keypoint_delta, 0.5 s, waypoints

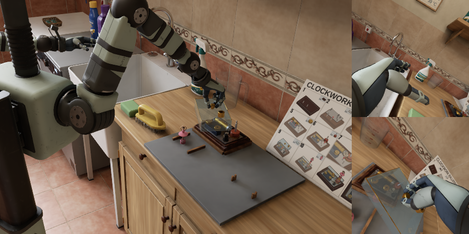R 146 566 1050, 3 100 2, 94 -4 33, 11, tips 12 26 105, 20 49 106, 5 51 105, -9 35 49. L -342 491 1415, 93 15 -33, -33 -1 -94, 81, tips 13 10 103, 18 -89 104, 3 -89 105, -11 -90 102. Base. Camera 761, 2 51 86, 100 -3 0

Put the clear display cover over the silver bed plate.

R550515561512499498481500506t502508497i499497498m500496498r500501499 L500500500500500499500499499 B500500500
